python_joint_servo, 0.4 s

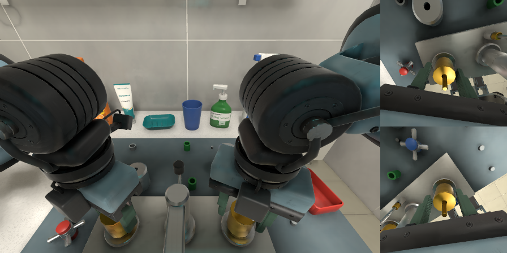R joints 159 29 -104 126 -60 76 114, 350 -85 89, 0 0 -100, -42 -91 -1, 51. L joints 130 36 -74 130 -71 101 -109, 349 125 90, 1 0 -100, -42 -91 0, 51. Torso joints 352. Base. Camera 221 0 360, 82 0 -58, 0 -100 0
right.servo_j([2.770, 0.505, -1.812, 2.200, -1.045, 1.328, 1.997])
right.gripper.move(0.051)
left.servo_j([2.270, 0.634, -1.290, 2.266, -1.231, 1.768, -1.894])
left.gripper.move(0.051)
torso.move(0.352)
base.move(0.000, 0.000, 0.000)

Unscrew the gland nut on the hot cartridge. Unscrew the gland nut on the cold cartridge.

right.servo_j([2.769, 0.502, -1.812, 2.198, -1.045, 1.328, 1.996])
right.gripper.move(0.031)
left.servo_j([2.269, 0.637, -1.290, 2.266, -1.232, 1.767, -1.888])
left.gripper.move(0.033)
